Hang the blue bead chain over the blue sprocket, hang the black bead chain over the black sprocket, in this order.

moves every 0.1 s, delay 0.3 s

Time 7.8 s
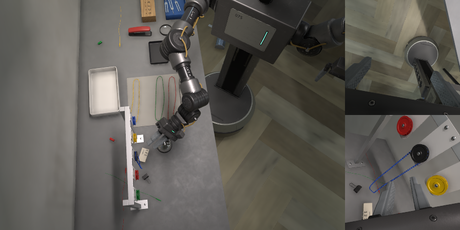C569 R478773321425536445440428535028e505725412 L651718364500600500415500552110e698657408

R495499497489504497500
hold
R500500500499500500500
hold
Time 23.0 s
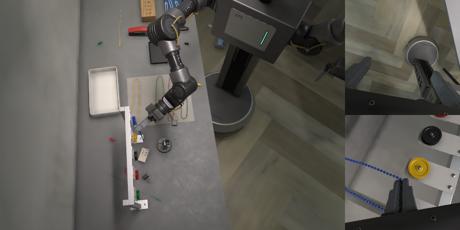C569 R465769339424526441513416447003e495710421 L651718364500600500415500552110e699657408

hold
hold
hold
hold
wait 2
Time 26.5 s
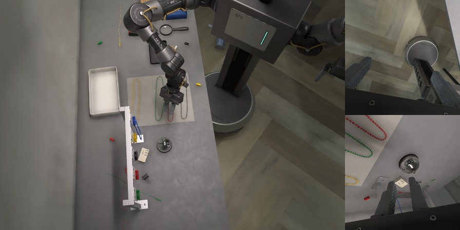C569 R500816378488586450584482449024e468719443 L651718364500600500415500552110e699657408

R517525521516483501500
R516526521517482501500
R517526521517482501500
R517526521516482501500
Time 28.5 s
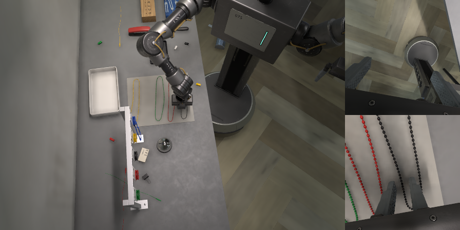C569 R517851398500600500600500501024e479743428 L651718364500600500415500552110e698657408

hold
hold
R499500500
R499497499
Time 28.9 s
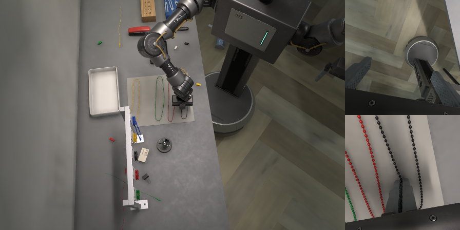C569 R517851398500600500600500501003e480743427 L651718364500600500415500552110e698657408

R499493499
R500485497499501499500
R499479495497503499500
R499472492495506498500
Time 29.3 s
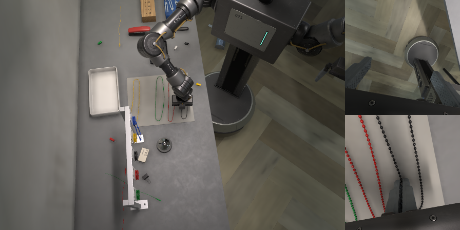C569 R517850398499600500600501501003e480742427 L651718364500600500415500552110e698657408

R498467490494508498500
R498460488493510498500e491472511
R497455486491512497500e490468514
R497450482489514496500
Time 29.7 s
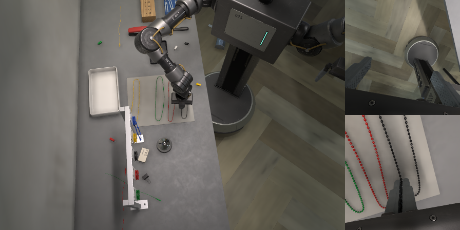C569 R517842396501600495600498495003e477738429 L651718364500600500415500552110e698657408

R496448480488516496500
R496447479487518496500
R496447479486519495500
R497448479485519495500
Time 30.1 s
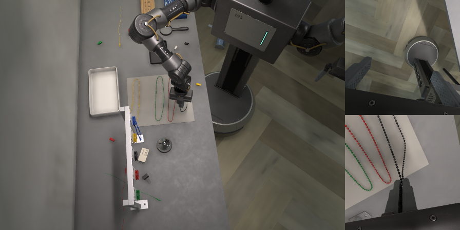C569 R515823389504598481597492478003e473726435 L651718364500600500415500552110e698657408

R497448479485518495500e499473514
R496450478485518496500
R495453478485519496500
R494458478486519495500
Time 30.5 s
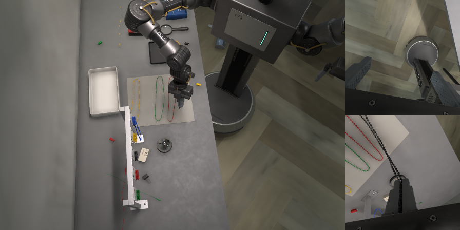C569 R514801381502592461587479456003e469715443 L651718364500600500415500552110e698657408

R493461478486519495500
R492467478486519496500
R492470478485519496500
R490476478485519496500e511490492
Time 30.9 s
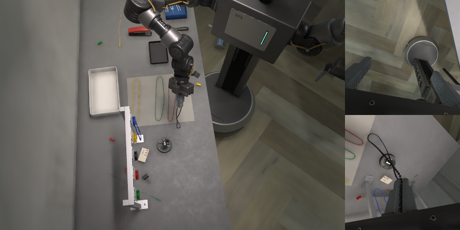C569 R512783372496583444571463440003e470706447 L651718364500600500415500552110e698657408

R490481478485519496500
R489485477485519496500
R488487477485519496500
R487489477485519496500
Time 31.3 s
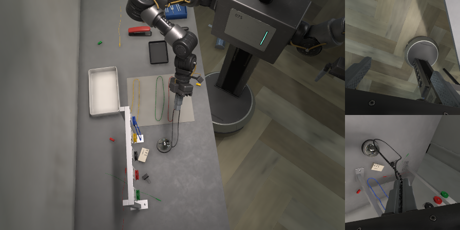C569 R508770361481568430548444433003e474700444 L651718364500600500415500552110e698657408

R487490478486519496500
R487491478486519496500
R487492478485519496500e527497476
R487493478485519496500e533493475
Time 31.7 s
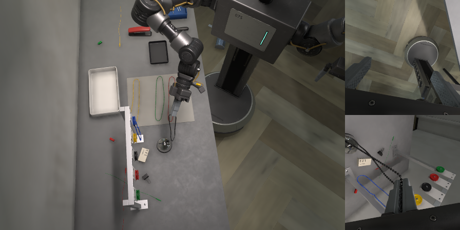C569 R503766352466555424526428436003e481701436 L651718364500600500415500552110e698657408

R486492478485519496500e537492475
R485493477486519496500e537497476
R483492475485519496500e532506477
R479492474486519496500e526514478
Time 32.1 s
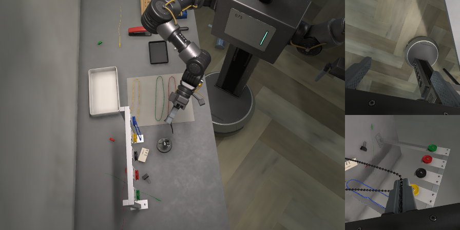C569 R498763344451544425508416446003e489700429 L651718364500600500415500552110e699657408

R475492473486518496500e521519480
R473493474488515496500e515518485
R472493475490513497500
R473493478492510498500
